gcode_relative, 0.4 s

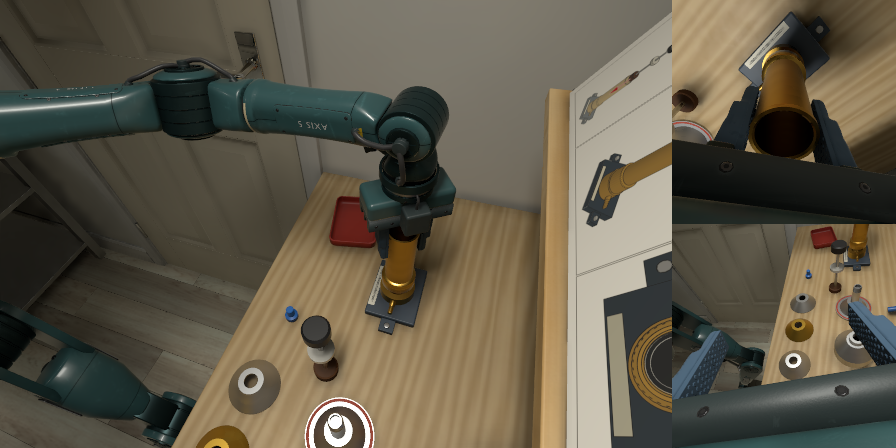R 444 -90 281, -22 88 -41, 97 26 3, 110. L 569 429 140, 0 0 -100, 84 54 0, 45. Base. Camera 625 95 591, -28 58 -77, 94 35 -7

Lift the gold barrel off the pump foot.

T2 G91 G1 X-0.3 Y0.4 Z4.7 A-0.1 B0.1 C1.1 S34.9
